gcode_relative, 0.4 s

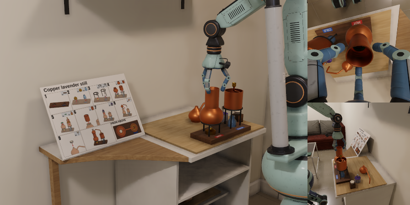R 313 76 235, 0 0 -100, 67 74 0, 67, tips 0 -42 146, 36 21 147, -36 21 146. Base. Camera -761 1359 640, 72 -64 -27, -66 -75 0

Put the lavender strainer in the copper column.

G91 G1 X24.6 Y-47.1 Z30.0 A0.0 B-0.1 C1.9 S37.6
M100 (thumb) 0.0 16.1 0.1
M100 (index) -14.7 -8.3 0.1
M100 (middle) 14.2 -8.3 0.0
